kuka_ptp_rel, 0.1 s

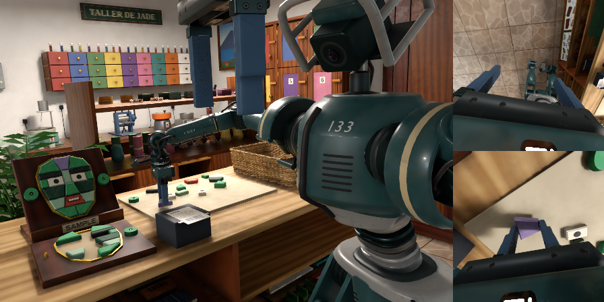R joints 50 97 -65 81 -83 77 -17, 317 -636 47, 0 0 -100, 3 -100 0, 44. L joints -28 141 58 82 134 -109 37, 408 252 423, 0 0 -100, 0 -100 0, 110. Torso joints 378. Base. Camera 528 572 438, -35 -92 -19, -93 36 -5

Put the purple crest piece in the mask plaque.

R: PTP_REL {A1 0.42, A2 -0.46, A3 1.26, A4 -0.01, A5 -0.57, A6 1.56, A7 4.91}
R: GRIP(34.8)
